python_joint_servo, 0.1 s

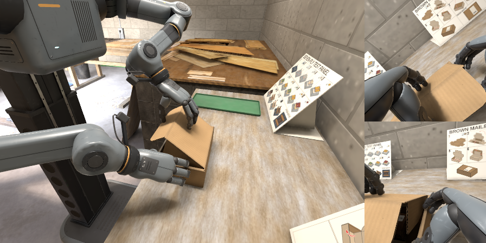R joints -11 49 -34 124 24 -31 69, 444 -120 82, 2 68 -73, 99 -9 -5, 68, tips 17 5 124, 27 89 124, 6 89 124, -16 89 121. L joints 69 47 -99 131 24 -82 111, 427 4 147, -2 0 -100, -100 4 2, 76, tips 17 0 123, 28 -92 125, 6 -92 124, -17 -92 121. Torso joints 735. Base. Camera 572 -460 454, -22 82 -53, 96 26 0
right.servo_j([-0.195, 0.861, -0.596, 2.157, 0.423, -0.544, 1.204])
right.gripper.move(0.068)
right.move_thumb(0.017, 0.005, 0.124)
right.move_index(0.027, 0.089, 0.124)
right.move_middle(0.006, 0.089, 0.124)
right.move_ring(-0.016, 0.089, 0.121)
left.servo_j([1.208, 0.822, -1.725, 2.293, 0.421, -1.426, 1.931])
left.gripper.move(0.076)
left.move_thumb(0.017, 0.000, 0.123)
left.move_index(0.028, -0.092, 0.125)
left.move_middle(0.006, -0.092, 0.124)
left.move_ring(-0.017, -0.092, 0.121)
torso.move(0.735)
base.move(0.000, 0.000, 0.000)

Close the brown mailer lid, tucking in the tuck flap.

right.servo_j([-0.195, 0.848, -0.607, 2.127, 0.412, -0.535, 1.193])
right.gripper.move(0.067)
right.move_thumb(0.007, 0.007, 0.122)
right.move_index(0.027, 0.090, 0.125)
right.move_middle(0.006, 0.089, 0.126)
left.servo_j([1.181, 0.788, -1.792, 2.242, 0.258, -1.435, 1.991])
left.gripper.move(0.074)
left.move_thumb(0.017, -0.002, 0.123)
left.move_middle(0.006, -0.092, 0.125)
left.move_ring(-0.016, -0.093, 0.121)
